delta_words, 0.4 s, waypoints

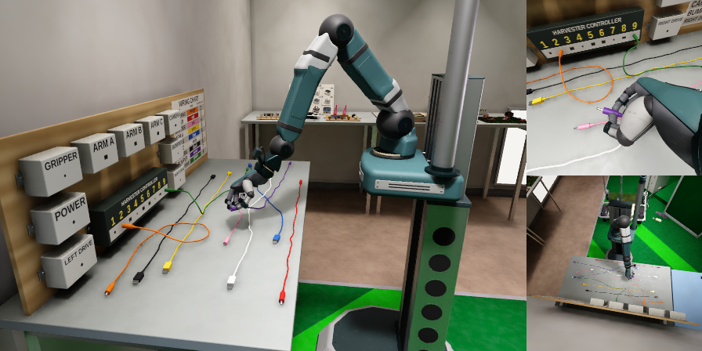R -87 425 973, -23 72 -65, -74 31 60, 0, tips 18 36 105, 18 58 107, 6 45 63. Base. Camera 491, 0 31 95, 100 1 0

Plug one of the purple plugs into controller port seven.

R left 58 up 19 away 29 tipnear 11 cw 21 tipright 9 close 1t500504498i501497499m500500501
